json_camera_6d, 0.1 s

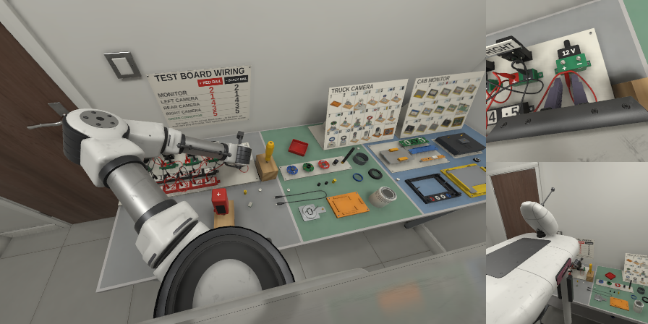R -32 -22 780, -11 0 99, 98 -14 11, 19. Base. Head -11 52. Camera 657, 0 -61 -79
{"arm": {"position": [-0.032, -0.022, 0.780], "rotation": [-0.143, -0.990, -0.016, 0.983, -0.144, 0.110], "gripper": 0.019}, "base": [0.000, 0.000, 0.000], "head": [-0.199, 0.912]}

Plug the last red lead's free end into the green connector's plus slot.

{"arm": {"position": [-0.028, -0.038, 0.736], "rotation": [-0.150, -0.989, -0.008, 0.982, -0.150, 0.117], "gripper": 0.024}, "base": [0.000, 0.000, 0.000], "head": [-0.198, 0.911]}
